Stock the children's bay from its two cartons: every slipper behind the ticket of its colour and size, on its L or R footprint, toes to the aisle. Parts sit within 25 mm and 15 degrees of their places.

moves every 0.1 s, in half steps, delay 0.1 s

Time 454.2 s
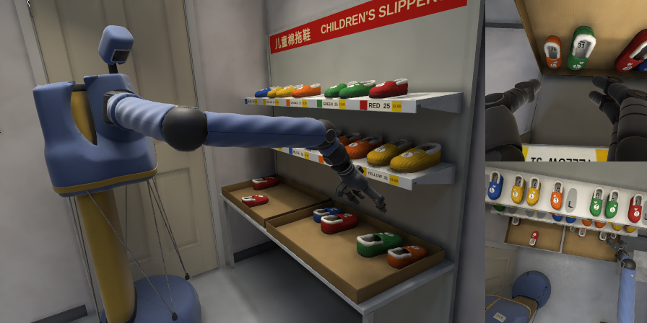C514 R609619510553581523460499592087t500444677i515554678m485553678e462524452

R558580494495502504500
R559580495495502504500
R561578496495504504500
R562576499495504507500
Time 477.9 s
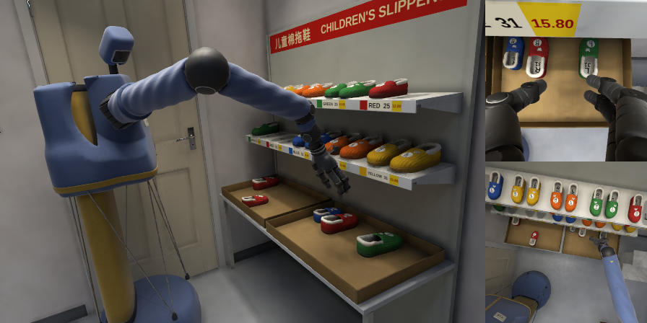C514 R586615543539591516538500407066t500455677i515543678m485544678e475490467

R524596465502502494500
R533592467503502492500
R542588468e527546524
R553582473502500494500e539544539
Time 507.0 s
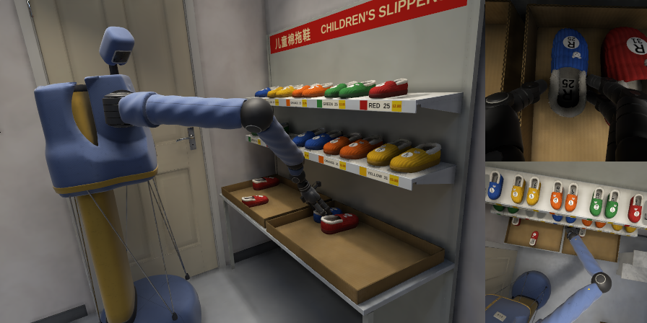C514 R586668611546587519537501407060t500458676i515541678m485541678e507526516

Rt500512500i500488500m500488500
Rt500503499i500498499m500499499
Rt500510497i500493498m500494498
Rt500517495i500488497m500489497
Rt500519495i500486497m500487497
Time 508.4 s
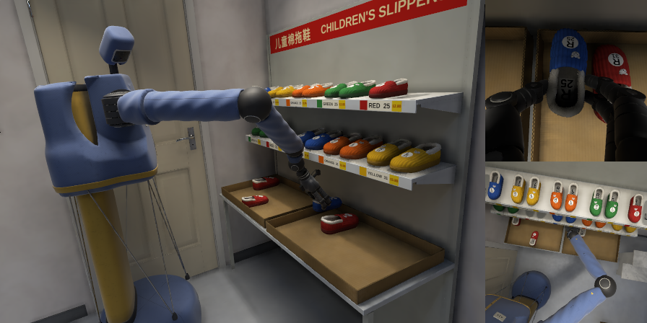C514 R586650611546587519537500407054t500462676i515539678m485538678e506513511

R497478501e501494498
hold
hold
hold
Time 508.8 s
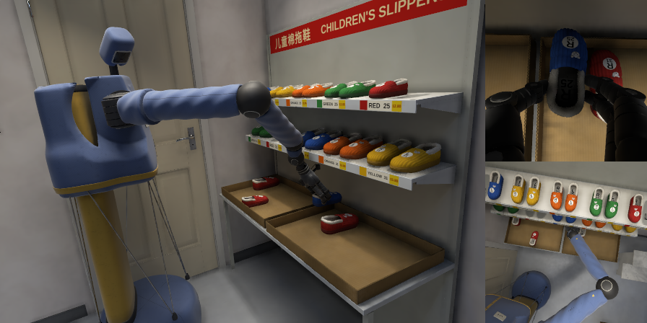C514 R586646611546587519537500407054t500462676i515539678m485538678e506512510

hold
hold
R499494502
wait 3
R487496508500506500500
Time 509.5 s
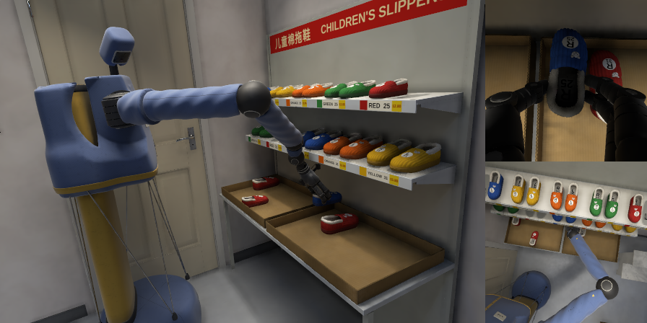C514 R586646611546587519537500407054t500462676i515539678m485538678e506512511

R475496515500512500500
R459496528498522499500
R446498536498532499500
R436498543498536499500
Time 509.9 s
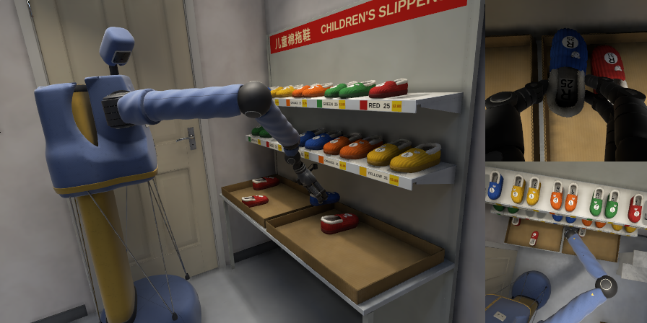C514 R580646615548587513526501403054t500462676i515539678m485538678e508513516

R432496546500538500500
R434496547500540500500
R434498547498540499500
R434498547498540499500
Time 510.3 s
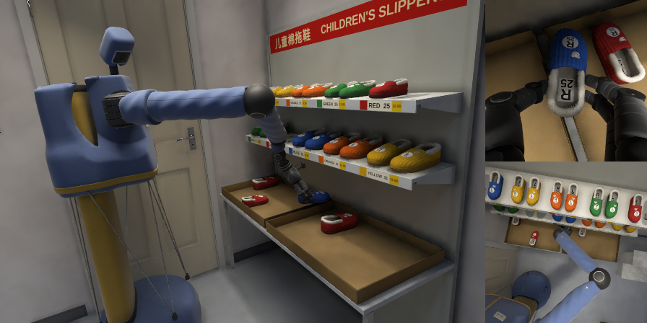C514 R566646623550587500497502400054t500462676i515539678m485538678e512516532

R433496548498540499500e519512606
R432498546497540501500e515504615
R432498546497540501500e512486627
R432498546497540501500e504464642
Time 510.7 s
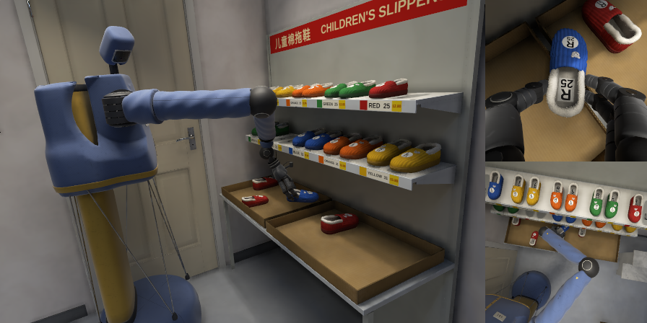C514 R552646632548587486469502405054t500462676i515539678m485538678e515516555

R434494547497540501500e498454644
R437492546497540501500e490456641
R433498544497542501500e483466634
R435496545500542500500e476464629
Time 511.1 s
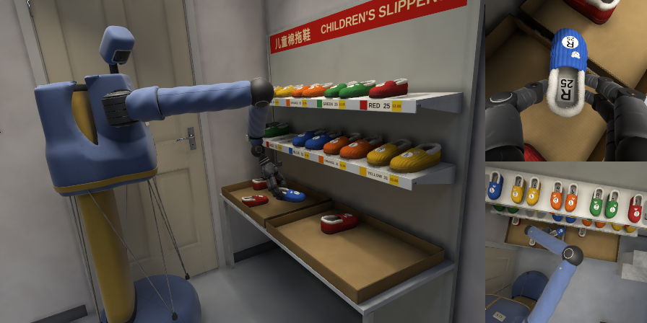C514 R538646642541587472443501418054t500462676i515539678m485538678e514506584

R435496545500540500500e473466617
R435496545499540502500e468470614
R438496545499538502500e466472603
R441502540499536502500e469492588
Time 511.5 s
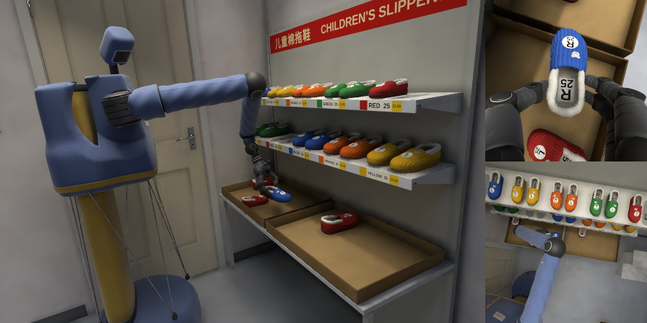C514 R524646651531587461421501439054t500462676i515539678m485538678e507499608

R450514534500532500500e473502571
R466544525500522500500e479532558
R480572515500512500500e488564538
R488582506e494576523
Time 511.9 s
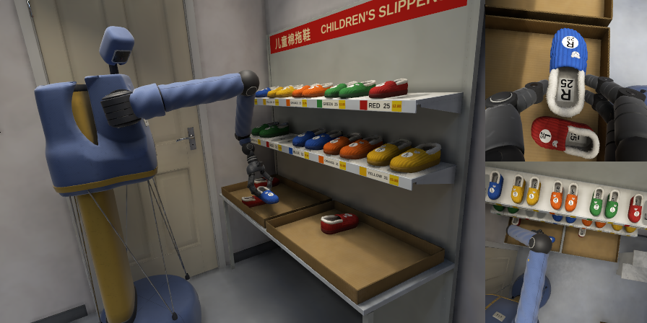C514 R515654657523587456410501456054t500462676i515539678m485538678e503505620

R494572501e496562517
R498550499500500500500
R497532501
R499510502
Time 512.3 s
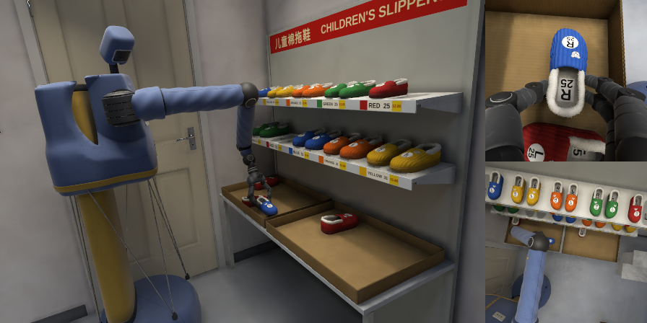C514 R514668657522587455410500457054t500462676i515539678m485538678e502515623

hold
hold
Rt500513497i500488498m500489498
Rt500505499i500496499m500496499
Rt500499500i500501500m500501500
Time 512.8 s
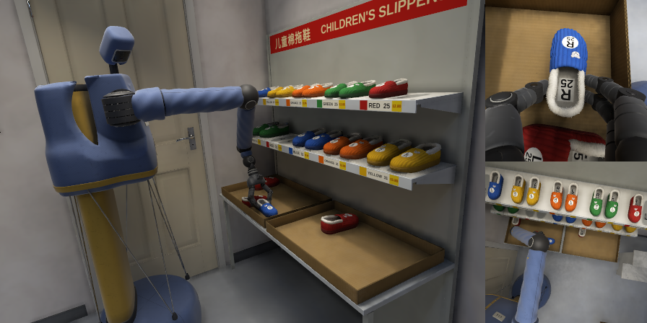C514 R514669657522587456410501457054t500462676i515539678m485538678e502515623

Rt500498500i500502500m500502500
Rt500497500i500503500m500503500
Rt500496500i500504500m500504500
Rt500488500i500511500m500512500
Rt500486500i500512500m500513500
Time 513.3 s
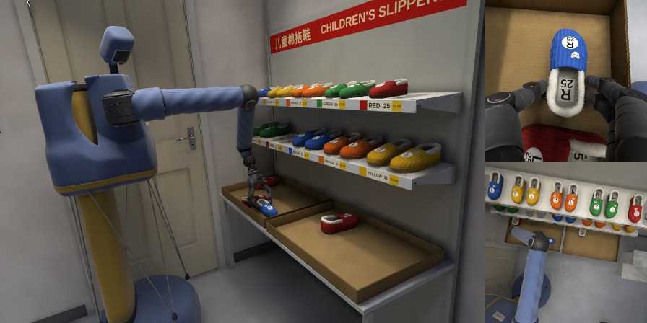C514 R514669657522587455410501457067t500455676i515545678m485544678e502515623

hold
Rt500495500
hold
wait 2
R499496497504500501500
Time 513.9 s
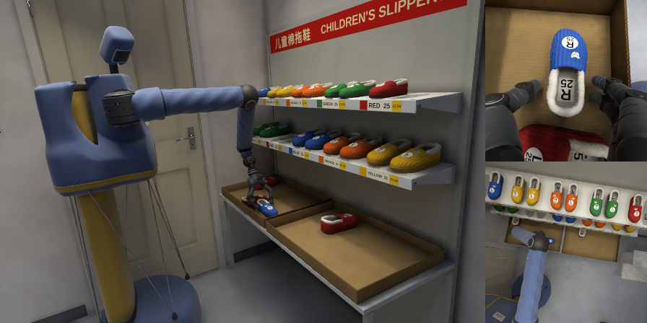C514 R514669657522587455410501457086t500445676i515554678m485554678e502515623

R501494491509500504500
R505490486518500510500
R505488482525500513500e545492385
R509486480530502513500e548504356
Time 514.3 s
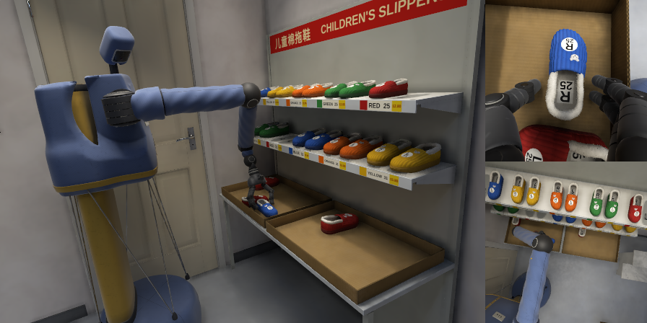C514 R515668655518591464410501457086t500445676i515554678m485554678e508512608

R510488478531502514500e542508354
R510490478533500515500
R509490480533500515500
R508494478533500515500
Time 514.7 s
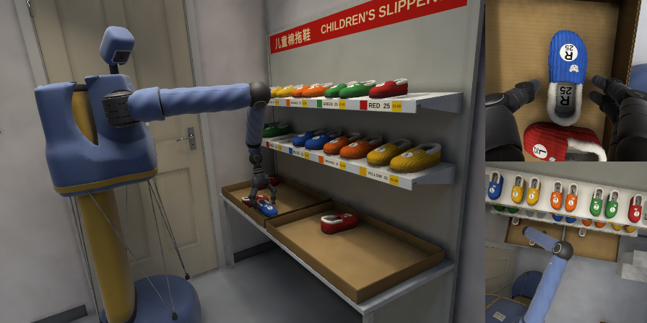C514 R517666651508599485410501457086t500445676i515554678m485554678e515512578

R508498478535500517500
R510500475535500517500e501536355
R509504477535500517500e490556349
R509506477535502517500e483558359
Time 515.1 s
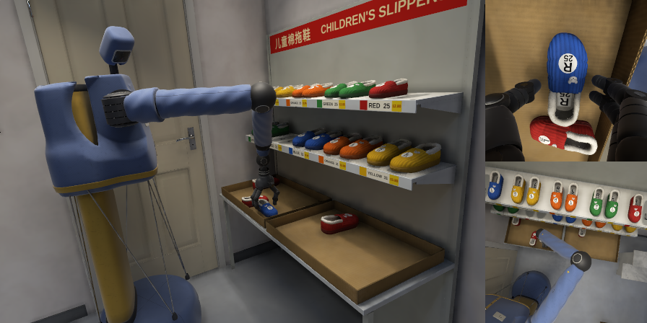C514 R519666647497600509409501457086t500445676i515554678m485554678e515518548

R510508475535502517500e476550372
R509512477535500517500
R509514477533500515500
R509512480530500513500
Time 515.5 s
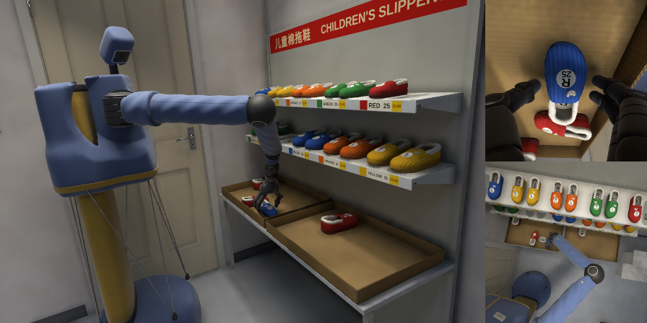C514 R521669642485593532409500458086t500445676i515554678m485554678e510527525

R507510483525500510500
R504508488519502508500
R502504494513502506500
R499502497506500502500
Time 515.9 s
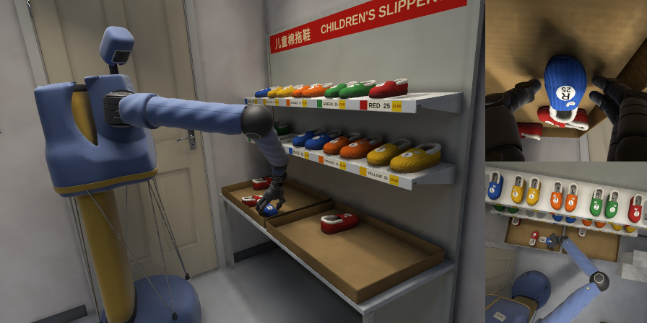C514 R522671639479586547409500459086t500445676i515554678m485554678e506533515

hold
hold
Rt500507500i500493500m500493500
Rt500512500i500488500m500488500
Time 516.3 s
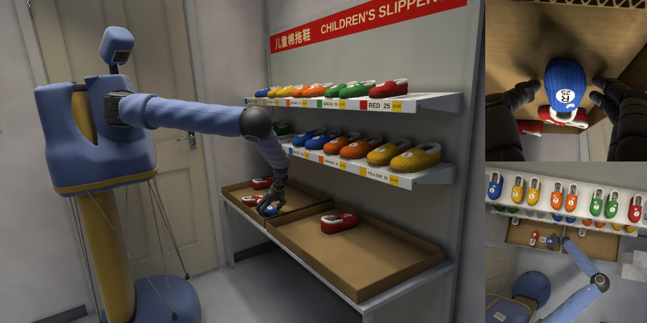C514 R522671639478585548409500458086t500445676i515554678m485554678e506533515

Rt500512500i500488500m500488500
Rt500512500i500488500m500488500
Rt500503500i500493500m500493500
Rt500505499i500497499m500497499
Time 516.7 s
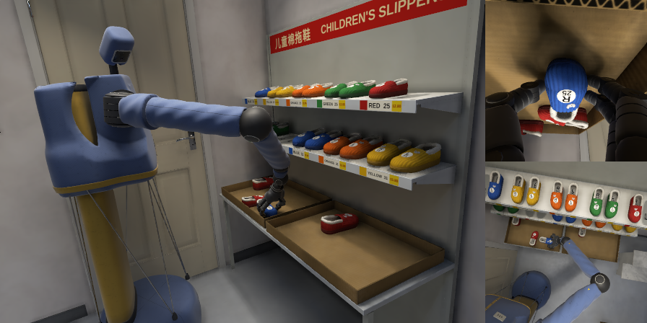C514 R522671639478585548409500458065t500455677i515542679m485542678e506533515

Rt500513497i500492498m500492498
Rt500520496i500488498m500488498
R499492502i500487498m500487498
R499480502i500485498m500485498
R499464502t500518496i500485497
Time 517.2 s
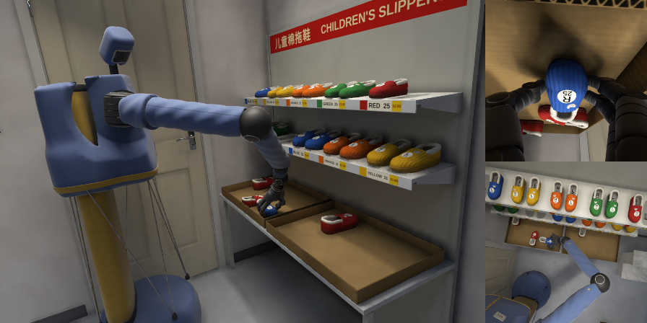C514 R522670639478585548409500458063t500457676i515543678m485543678e506533514

R499444502
R497428501e499458484
R499422502e499458484
R499430502e497464486
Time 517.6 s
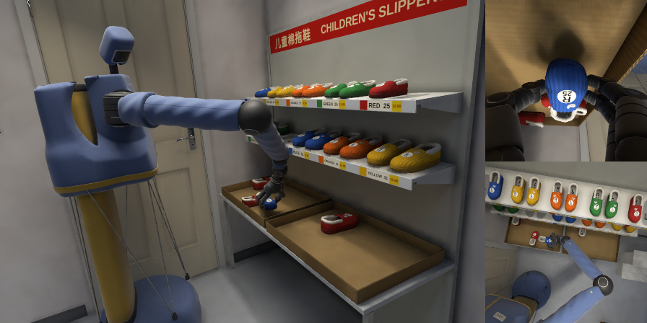C514 R522656639479585548409501458063t500457676i515542678m485543678e505524511

R499448502e500478493
R499466502e501484498
R499484502
R496494502
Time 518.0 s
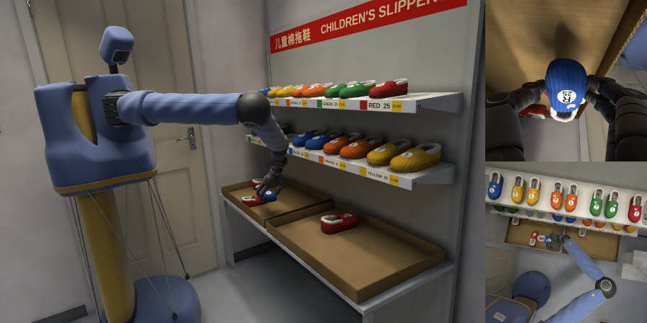C514 R523648639479585548409501458063t500457676i515542678m485543678e505520509

R496498502
hold
R497492505502502501500
R492480512500506500500
R484462523500512500500
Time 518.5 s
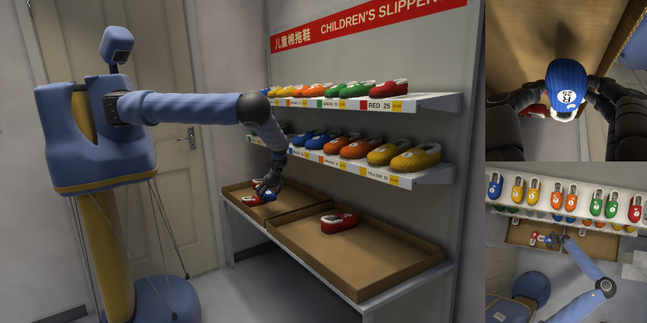C514 R522648640479585549409500459063t500457676i515542678m485543678e505520509

R475440536500518500500
R470422547500522500500
R468412553500526500500e502470501
R466410557500528500500
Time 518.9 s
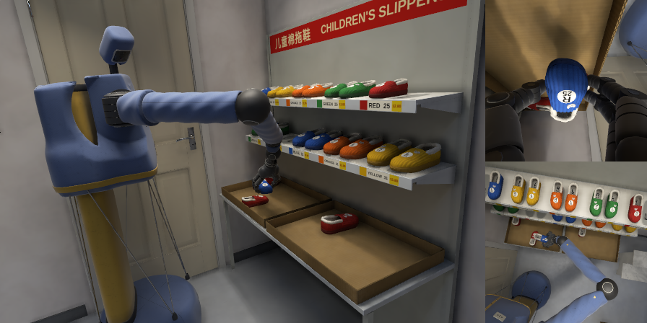C514 R517634648486585551404500473063t500457676i515542678m485543678e504515508

R465408558500528500500
R466408557500526500500
R466410557500526500500e511460534
R465410558500528500500e513454538
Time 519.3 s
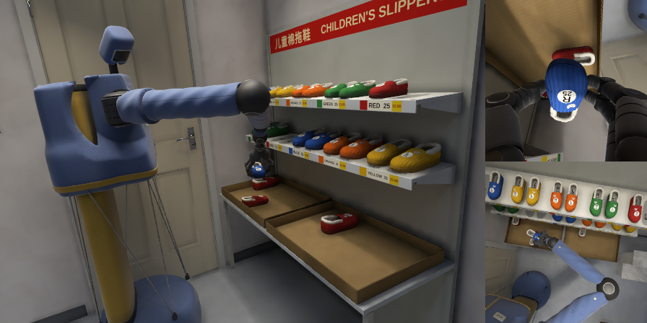C514 R511615660497585553400500494063t500457676i515542678m485543678e506507513

R465408558500528500500e513454545
R465408558500528500500e513450552
R465410558500528500500e512444564
R466408557499528502500e510436567
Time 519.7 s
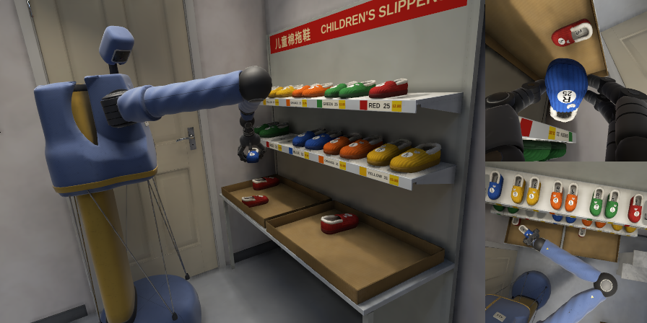C514 R504596672508585552401500515063t500457676i515542678m485543678e509495525

R467408558500528500500e507434575
R465410558500526500500e502430582
R464408560500528500500e498422588
R465410558500528500500e491420591
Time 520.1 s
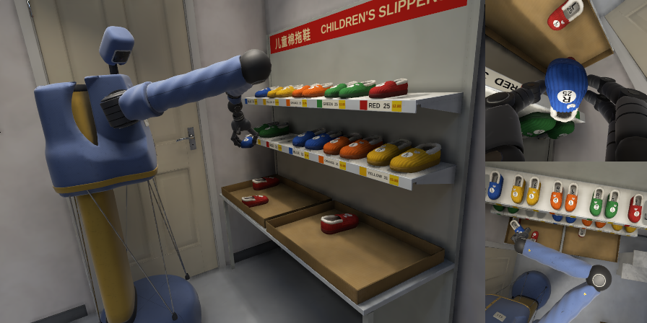C514 R497577684519585550406500535063t500457676i515542678m485543678e510479543

R465408558498528499500e485418596
R465410558498528499500e477416596
R466408559500528500500e470416593
R466408559500528500500e464418592
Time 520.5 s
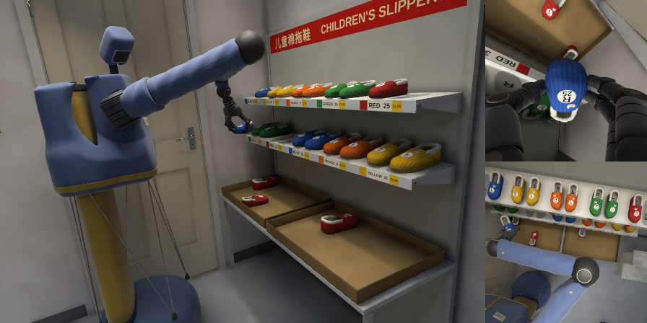C514 R490558696529585545416500554063t500457676i515542678m485543678e505460564

R465408558500528500500e456420591
R465408558498528499500e452422591
R465408558498528499500e446426589
R465410558500528500500e441430586
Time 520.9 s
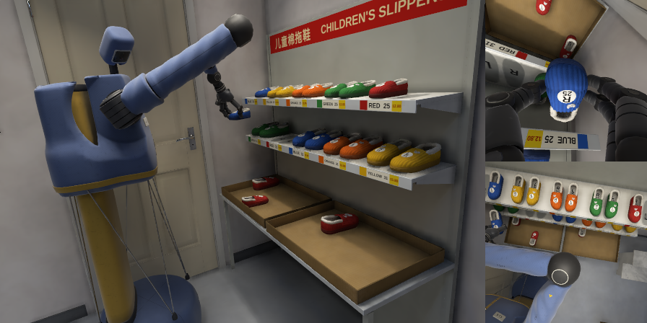C514 R483538708537585537429500571063t500457676i515542678m485543678e494442584

R465410558501528498500
R466408559499528497500
R467412558498528499500
R480422557500524500500e428446569
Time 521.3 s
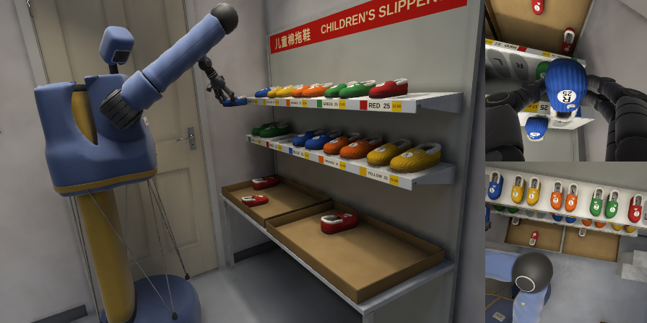C514 R476519721544585528446500584063t500457676i515542678m485543678e480428602

R507442556501518498500e425440548
R540462554501512498500e425440535
R571484549501506498500e437452525
R591498548501502498500e470482523
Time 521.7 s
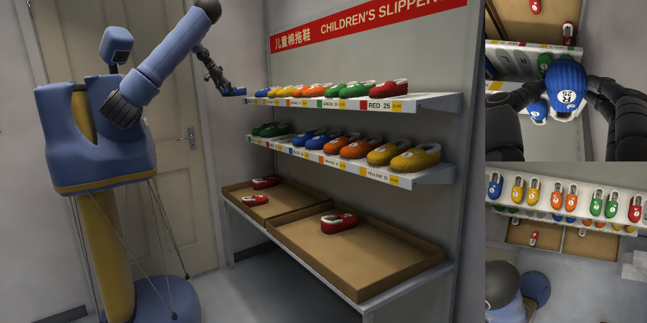C514 R481508733547585522457500590063t500457676i515542678m485543678e463415611

R597506545e503516527
R600510545e518534530
R599512546e521540534
R591510544e519540535
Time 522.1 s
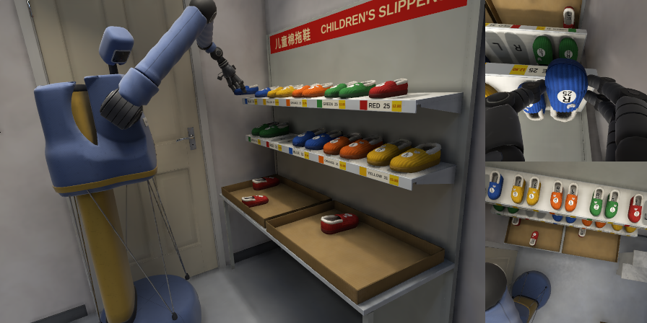C514 R502510743547586521458500591063t500457676i515542678m485543678e464420618

R575514535e517538531
R557518527e516534526
R535518517
R517516507
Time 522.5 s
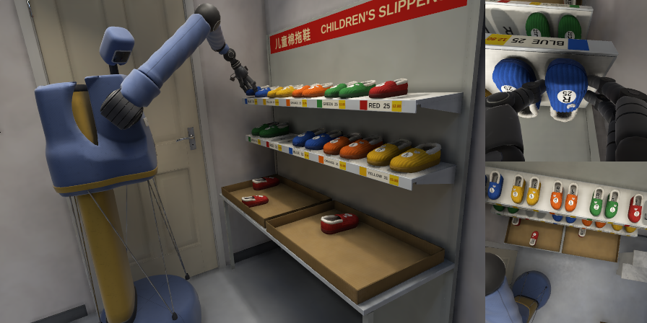C514 R517513750547586522458500591063t500457676i515542678m485543678e466426624

hold
R500500500
hold
hold
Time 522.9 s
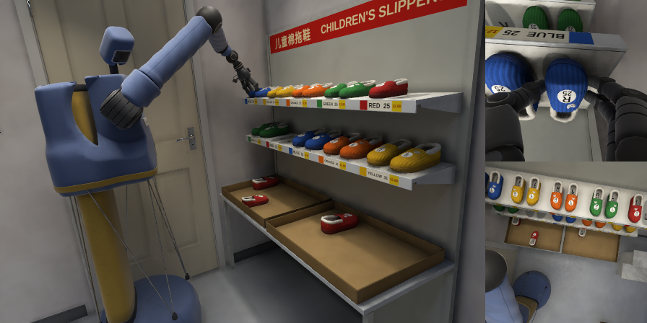C514 R519515751547585522457500590063t500457676i515542678m485543678e467427624

hold
hold
R498500499
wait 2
Rt500516497i500487498m500487498
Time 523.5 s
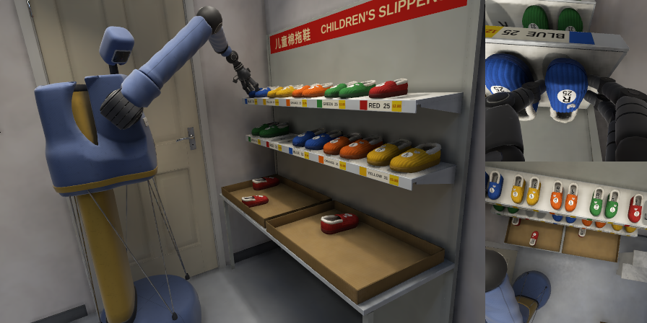C514 R519515751548585523457500590064t500456676i515543678m485543678e467427624

Rt500507499i500495499m500494499
Rt500499500i500501500m500501500
Rt500498500i500502500m500502500
Rt500497500i500503500m500503500
hold
Ri500502500m500502500
Rt500499500
hold
R485496494
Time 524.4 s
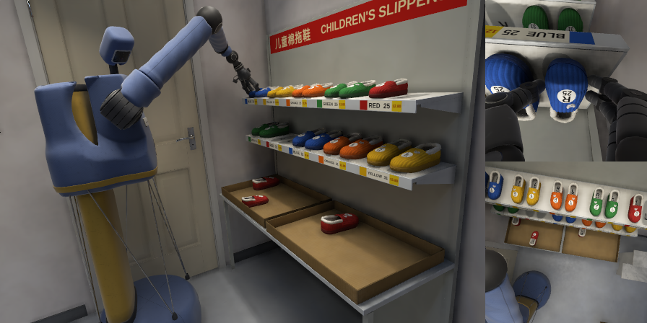C514 R519515751547585522457500590071t500453676i515546678m485546678e467427624

R467494487
R442490475
R421488463e494474469
R410488455500498500500e492470465
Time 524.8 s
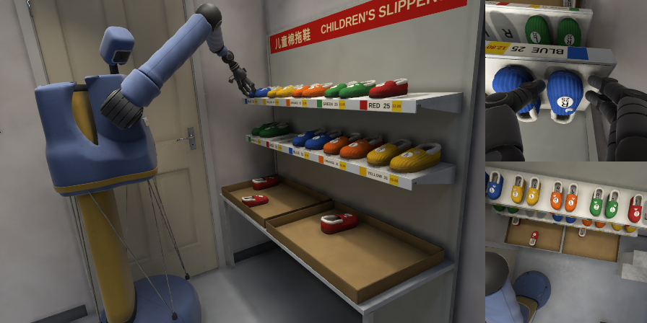C514 R508514746548585523457500590071t500453676i515546678m485546678e466422619

R410494455499496502500e495474465
R432508461498490503500
R461526468498480503500
R483546471498470503500
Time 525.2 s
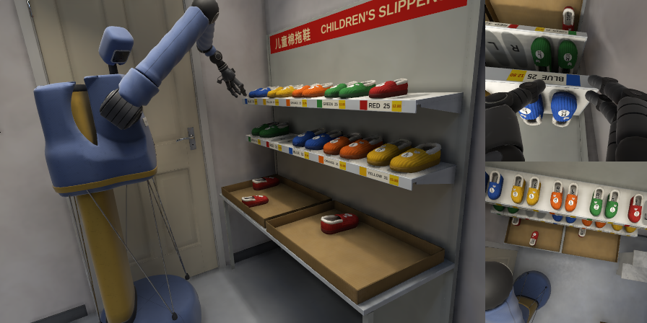C514 R494516737546585526450500586071t500453676i515546678m485546678e468419610

R496556471497464505500
R499560470497462505500e558536438
R499558470498462503500e554538440
R498556472498462503500e555542441
